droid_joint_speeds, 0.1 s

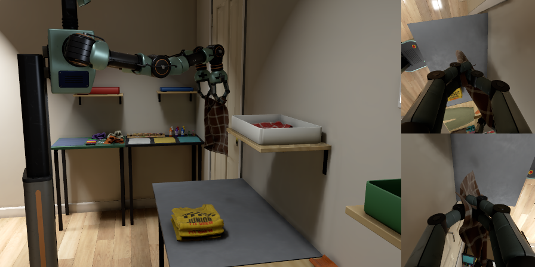R joints 74 -14 33 -4 -96 -160, 731 -78 1262, 20 4 -98, -97 14 -19, 0, tips 0 -2 145, 12 4 146, -12 4 148. L joints 76 -9 32 4 -97 168, 731 108 1262, 15 -13 -98, 91 -36 19, 0, tips 0 1 144, 12 -2 146, -12 -2 146. Torso joints 930. Base. Camera -34 -1642 1413, 38 91 -18, 92 -38 1

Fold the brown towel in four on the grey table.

[0.00, 0.00, -0.01, 0.00, 0.00, 0.00, 1.00, 0.000, 0.000, 0.000, 0.000, 0.000, 0.000, 0.000, 0.000, 0.000, -0.02, -0.01, 0.06, -0.03, -0.02, -0.47, 1.00, 0.000, 0.000, 0.000, 0.000, 0.000, 0.000, 0.000, 0.000, 0.000, 0.000, 0.000, 0.000, 0.00]
